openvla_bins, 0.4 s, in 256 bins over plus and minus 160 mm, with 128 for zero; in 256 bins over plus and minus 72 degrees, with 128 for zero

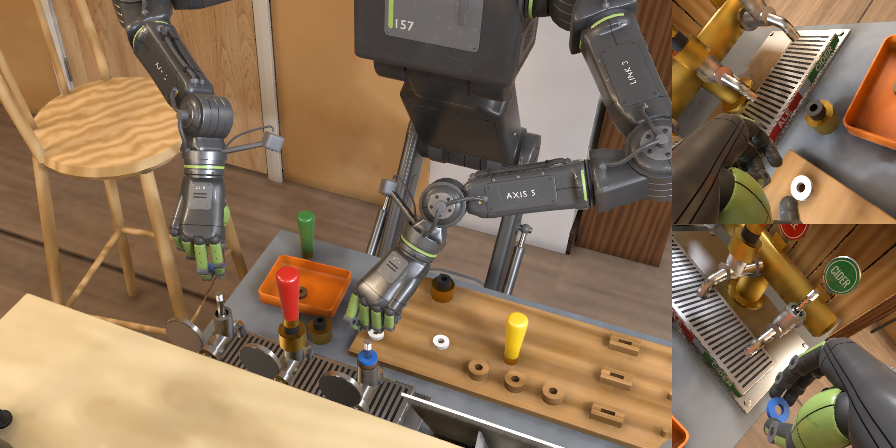R -181 60 1263, 2 76 65, -9 65 -75, 17, tips 15 30 124, 24 62 125, 6 63 126, -11 43 57, -22 41 52. L 64 150 1274, 1 75 66, 80 -41 45, 18, tips 17 -24 106, 17 -70 108, 6 -43 74, -10 -40 66, -21 -39 60. Base. Camera 985, -2 -76 -65

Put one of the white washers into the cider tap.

128 128 128 128 128 128 7 129 128 128 128 128 128 128 128 128 128 128 128 128 128 128 128 131 130 128 128 128 47 128 128 128 128 128 128 128 128 128 128 128 128 128 128 128 128 128 128
